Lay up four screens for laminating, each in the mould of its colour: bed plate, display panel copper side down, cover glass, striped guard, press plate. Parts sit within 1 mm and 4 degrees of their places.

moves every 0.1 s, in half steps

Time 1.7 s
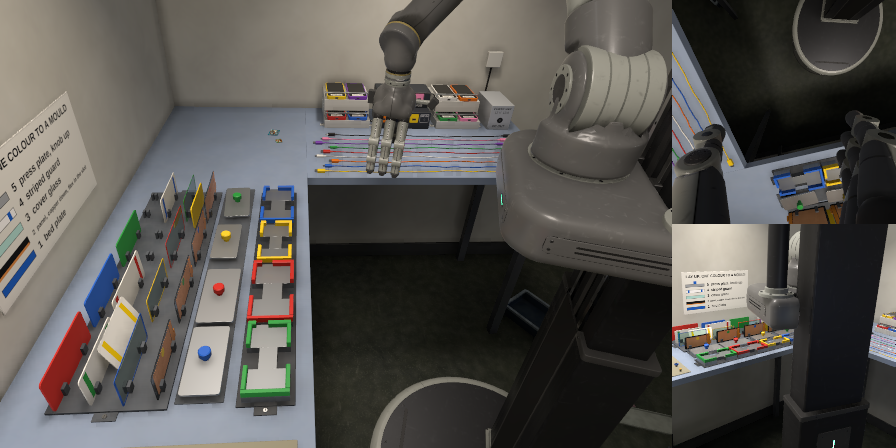C537 R538629504500600500475500403152t500408676i530590678m500590678r470590678e598487474

hold
R500494500
R500480500e500482500
R500464500e500464500
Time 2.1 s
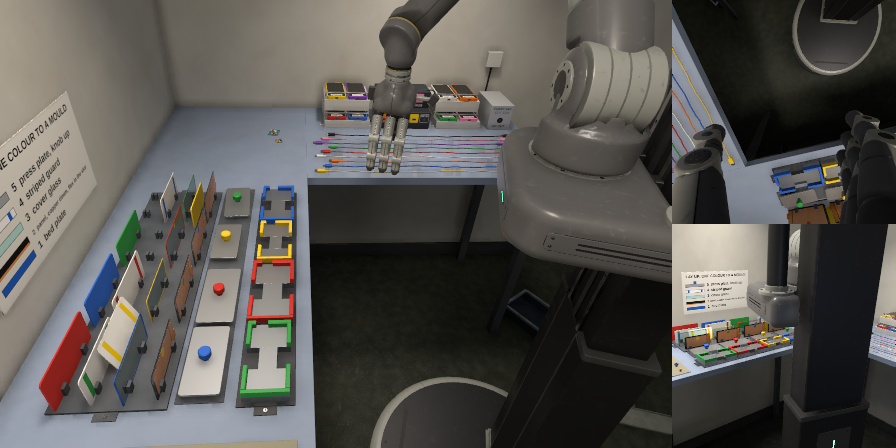C537 R538626504500600500475500403152t500408676i530590678m500590678r470590678e598485474

R500458500e500456500
R500460500e500460500
R500470500e500468504
R500486500e500484504
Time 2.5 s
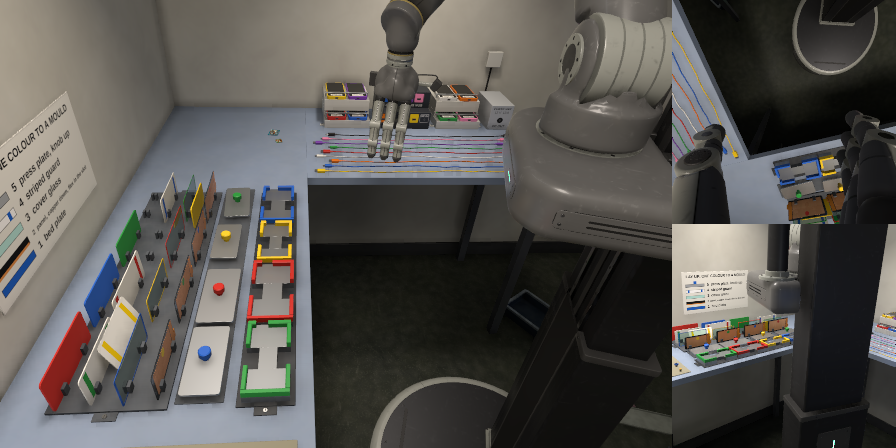C537 R538618504500600500475500403152t500408676i530590678m500590678r470590678e598477474

hold
hold
hold
hold
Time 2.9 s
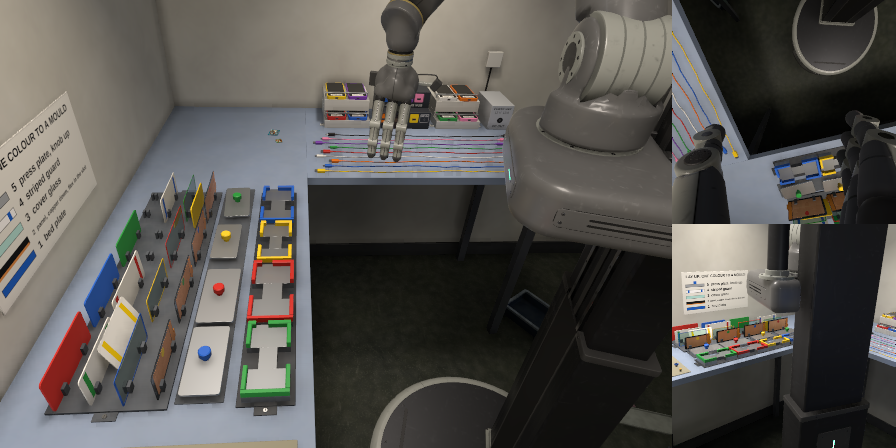C537 R538619504500600500475500403152t500408676i530590678m500590678r470590678e598476474

hold
B500500495
B500500486
B500500476
R502500500 B500500467
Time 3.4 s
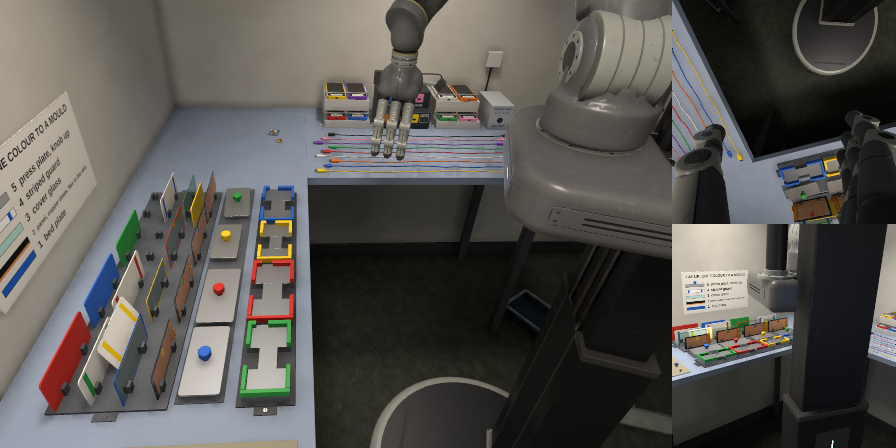C537 R542619507500600500471500404152t500408676i530590678m500590678r470590678e601476474

R502500500 B500500458
R502500500 B500500450
B500500443
R502500500 B500500437
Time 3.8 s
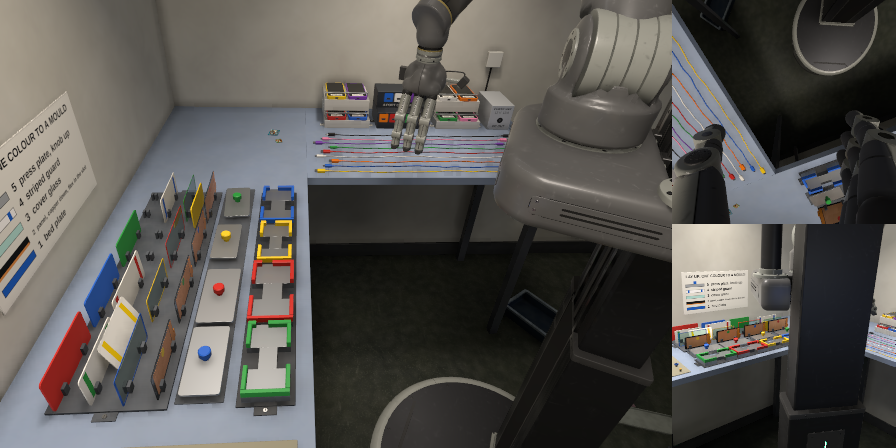C537 R559619516500600500457500410152t500408676i530590678m500590678r470590678e612476475

B500500431
R502500500 B500500427
B500500423
B500500422
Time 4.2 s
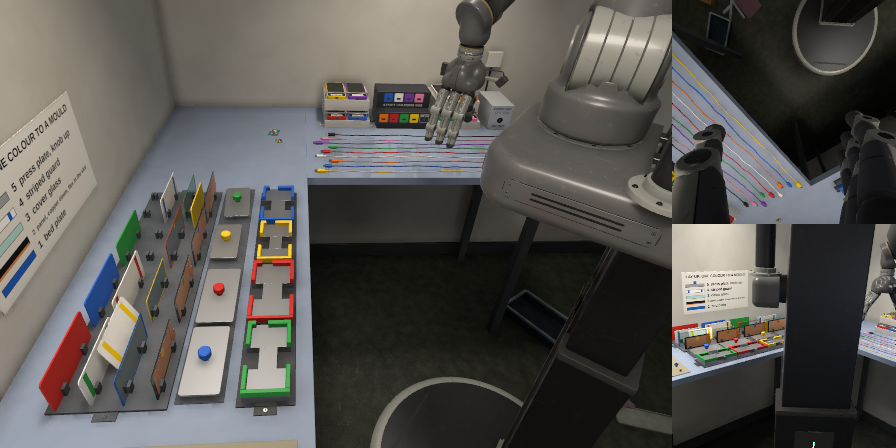C537 R587619524500600500438500421152t500408676i530590678m500590678r470590678e629476473

B500500420
B500500421
B500500422
B500500425
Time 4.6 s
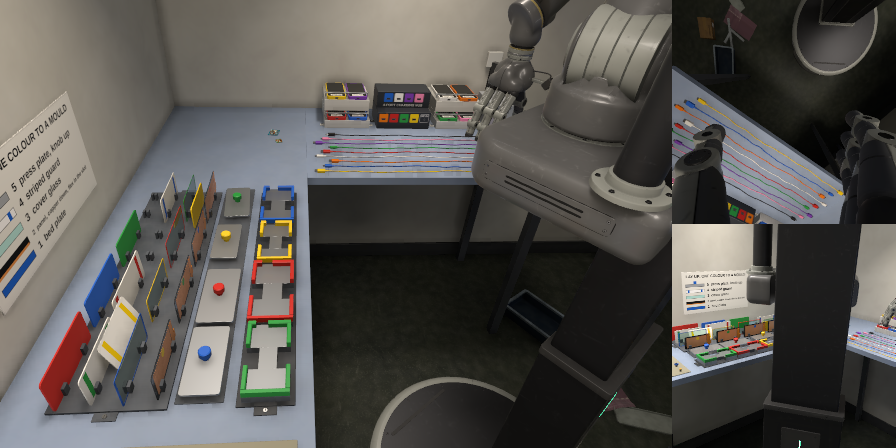C537 R618619526500600500421500438152t500408676i530590678m500590678r470590678e647476466

B500500429
B500500433
B500500439
B500500446
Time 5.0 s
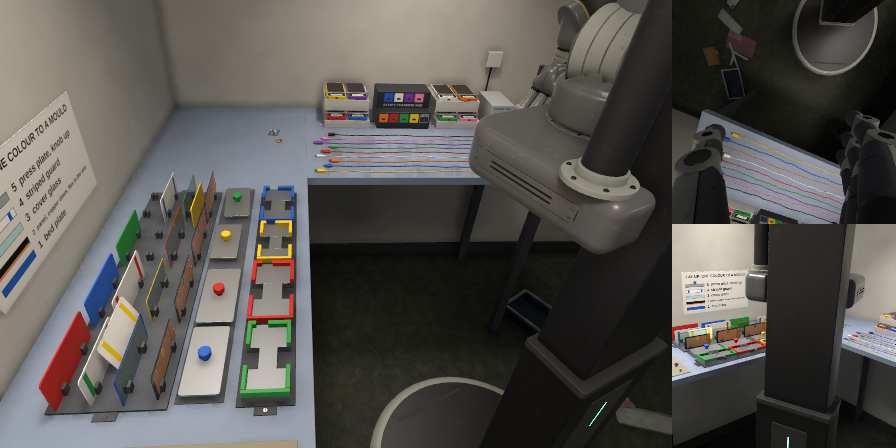C537 R645619522500600500410500456152t500408676i530590678m500590678r470590678e660477457

B500500454
R498498500 B500500462
B500500472
R498500502 B500500481
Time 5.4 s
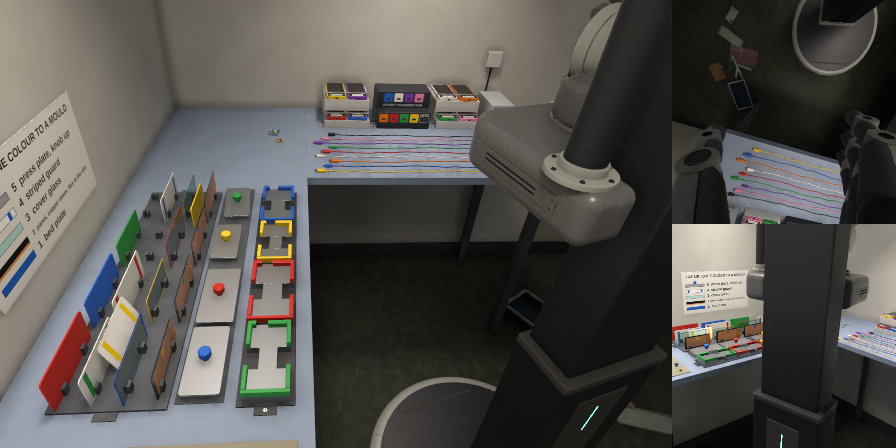C537 R659618517500600500406500467152t500408676i530590678m500590678r470590678e667476451

B500500490
R498500500
R498500500
hold
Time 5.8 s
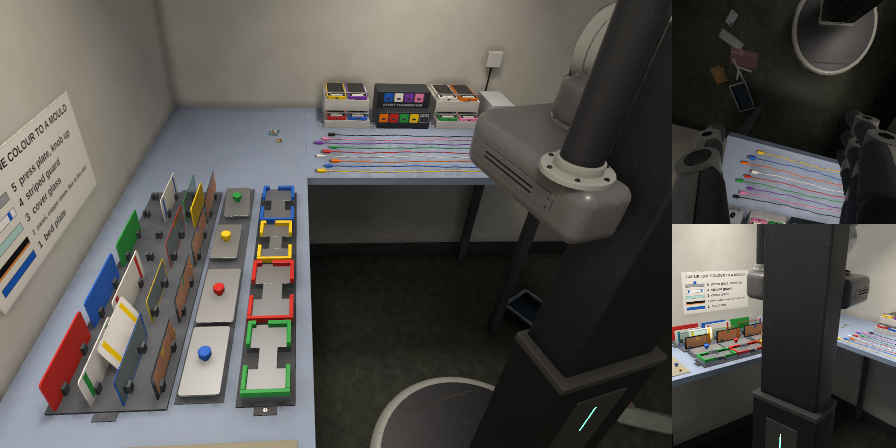C537 R661619516500600500405500469152t500408676i530590678m500590678r470590678e668476450

hold
hold
R492498497500500504500
R482494493497500510500
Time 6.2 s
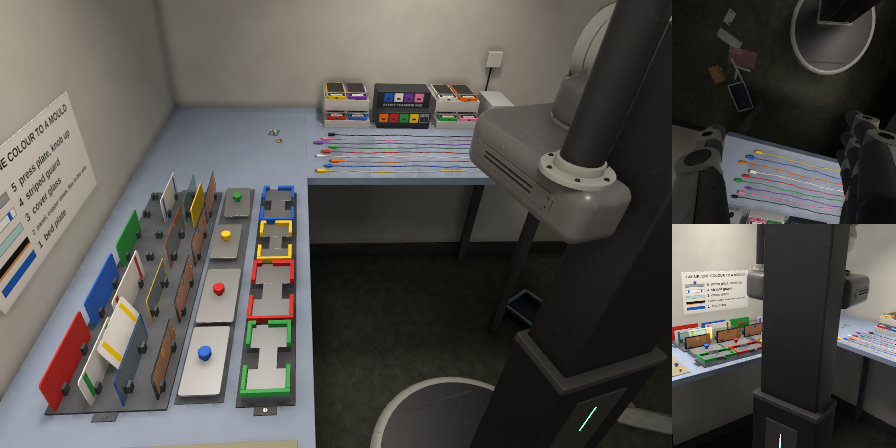C537 R660618516498600499405498469152t500408676i530590678m500590678r470590678e668477450

R471490484495500518500
R457486479492500525500
R448484476490500529500
R442482474490500533500
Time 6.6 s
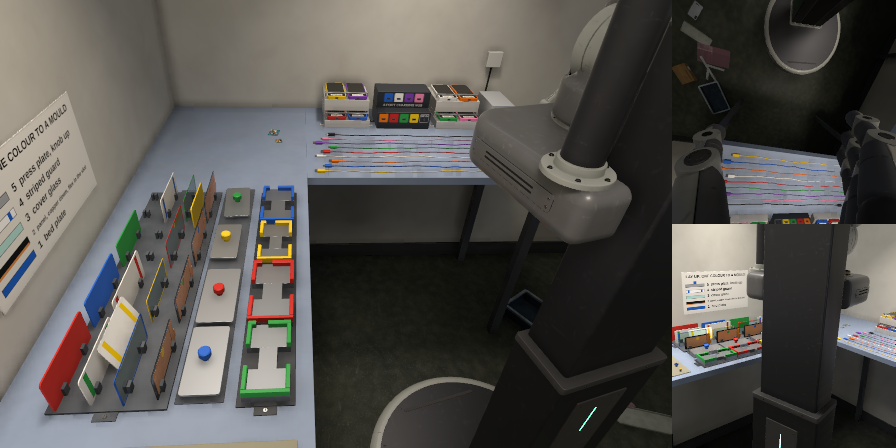C537 R649615511479598493407478469152t500408676i530590678m500590678r470590678e673479445

R440480474489500535500
R440480472489500537500
R442482472487500537500
R442484472487500535500
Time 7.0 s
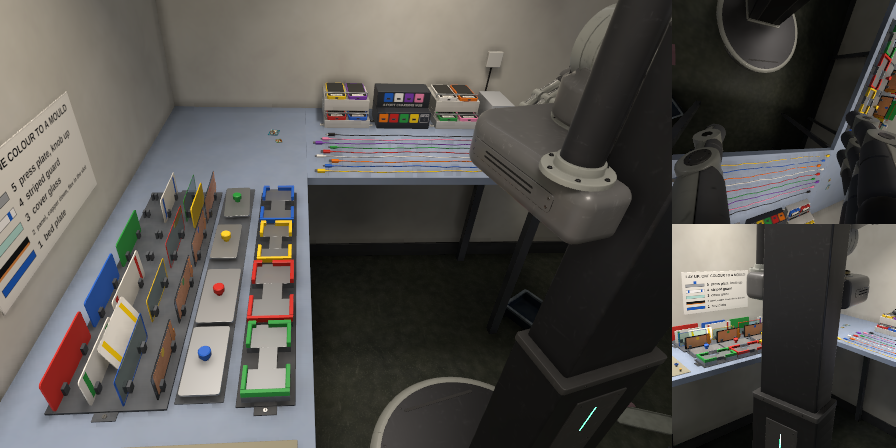C537 R636611505454588485417452472152t500408676i530590678m500590678r470590678e681486440

R440484474489500535500
R438484471489500535500e537552487
R440482472489500535500e535554489
R440484472487500535500e533556492
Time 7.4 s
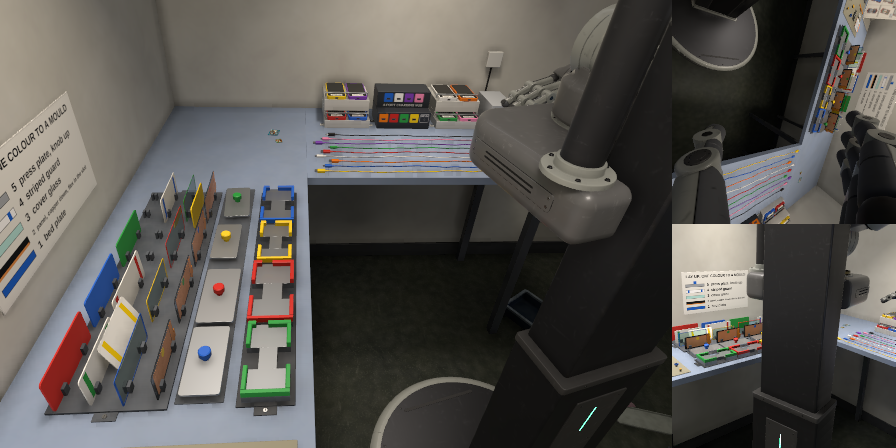C537 R622606498433571479432430477152t500408676i530590678m500590678r470590678e689496437

R440484472487500535500
R438484471489500535500
R438484471489498535500
R438486471489498535500
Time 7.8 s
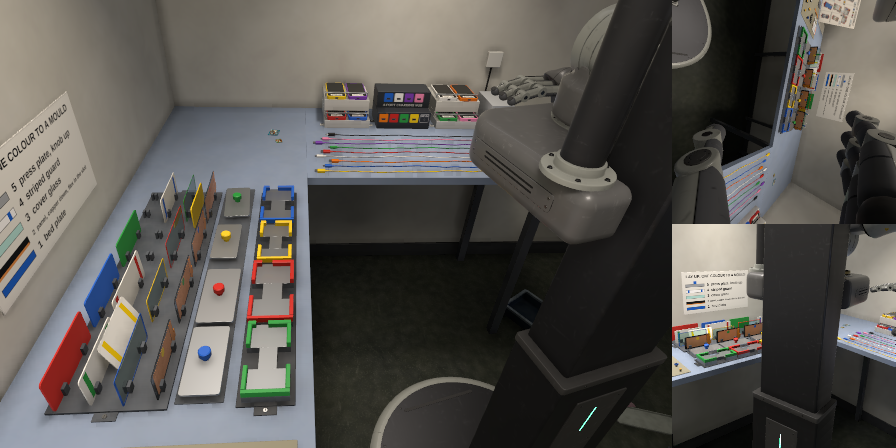C537 R608602492417549473454413483152t500408676i530590678m500590678r470590678e695509436

R438486471489500535500
R440486472490502533500
R444486474490500531500
R450486476490500529500
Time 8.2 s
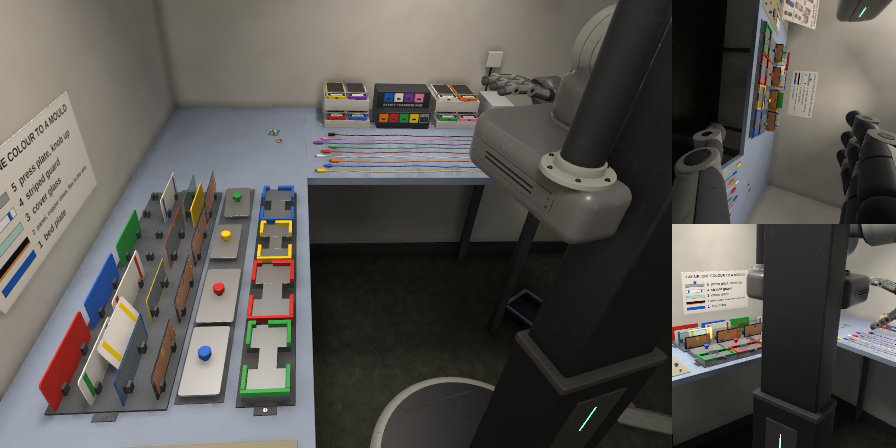C537 R594599486408525470476403491152t500408676i530590678m500590678r470590678e699523436

R463490483492500522500
R479494490495500512500
R490498495
R498500498500500502500
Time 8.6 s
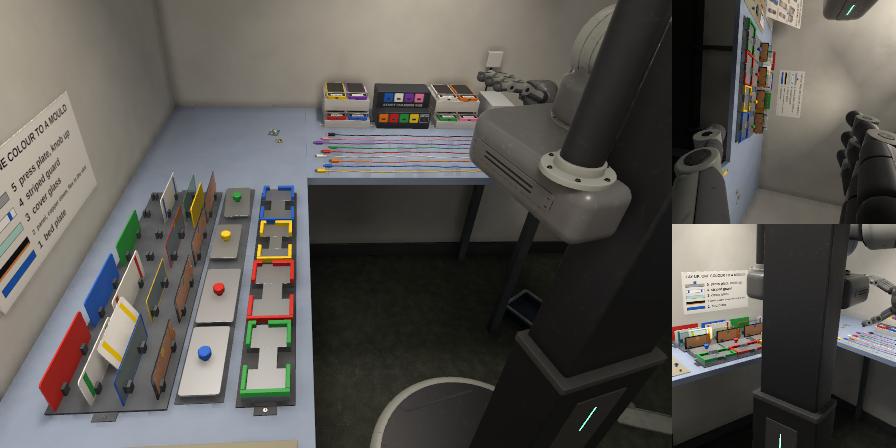C537 R590597484406517469484401494152t500408676i530590678m500590678r470590678e700530436

hold
hold
hold
hold
B501500502
